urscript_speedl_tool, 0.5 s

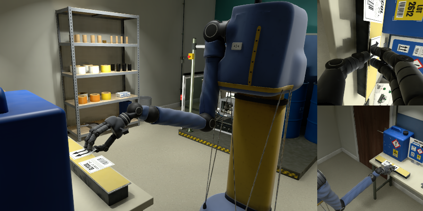R -281 420 909, -65 47 -60, -34 -89 -31, 0, tips 0 -11 177, 15 10 179, -15 9 179. Base. Camera 482, 0 25 97, 100 -1 0

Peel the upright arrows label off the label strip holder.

speedl(in_tool([-0.001, 0.016, -0.001, 0.24, 0.01, -0.01]), a=5)
rq_move(255)
set_thumb([0.000, 0.009, -0.004])
set_index([0.000, -0.007, -0.002])
set_middle([0.000, -0.009, -0.004])
set_base([0.000, 0.000, 0.000])
